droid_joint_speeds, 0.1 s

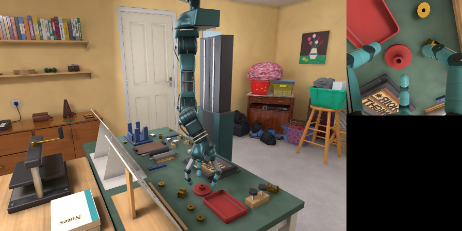R joints -60 24 78 30 -80 116, 282 434 73, 11 0 -99, 53 -84 6, 78, tips 0 -54 152, 38 22 153, -38 22 152. Torso joints 792. Base. Camera 695 1041 526, -43 -86 -26, -89 45 -3

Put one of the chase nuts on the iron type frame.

[0.10, 0.50, -1.08, -0.21, 1.09, 0.35, 0.60, 0.000, 0.039, 0.000, -0.028, -0.016, 0.000, 0.026, -0.015, 0.000, 0.000, 0.000, 0.000, 0.00]
